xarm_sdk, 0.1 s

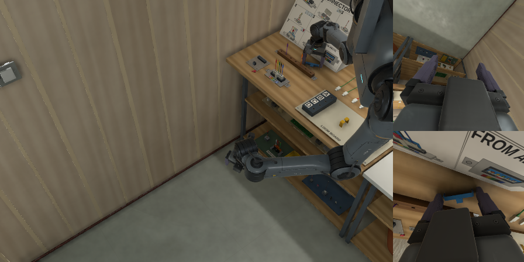R 111 -671 20, 0 0 -100, -95 30 0, 81. L 446 103 136, 10 -28 -95, 90 -39 21, 94. Base. Camera 424 1053 1496, 12 -63 -76, -99 -12 -6
right.set_servo_cartesian([111.0, -671.0, 20.1, 179.7, 0.1, -107.6])
right.set_gripper_position(730)
left.set_servo_cartesian([446.0, 102.7, 135.6, 167.6, 12.4, 63.6])
left.set_gripper_position(850)
base.move(0.0, 0.0, 0.0)

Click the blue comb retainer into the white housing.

right.set_servo_cartesian([110.4, -671.3, 15.2, 179.8, 0.0, -107.6])
right.set_gripper_position(726)
left.set_servo_cartesian([446.1, 102.6, 135.7, 167.6, 12.4, 63.6])
base.move(-0.1, 0.0, 0.0)
